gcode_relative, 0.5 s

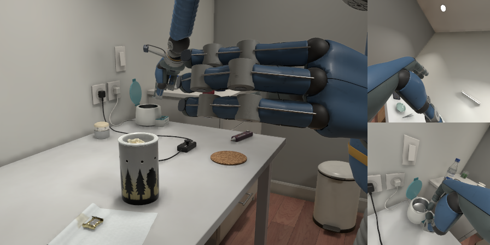R 444 -987 139, 21 -17 -96, -27 -96 11, 0, tips 29 56 176, 33 91 179, 11 70 107, -18 67 95. L 590 44 353, 62 -77 -15, -75 -54 -38, 154, tips 26 17 196, 37 -167 199, 7 -168 200, -22 -169 194. Camera 801 468 429, -30 -92 -26, -95 31 0

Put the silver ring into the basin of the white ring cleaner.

T1 G91 G1 X5.4 Y-31.8 Z-13.3 A6.3 B2.6 C-2.8 S0.2
T2 G91 G1 X0.5 Y0.2 Z-0.3
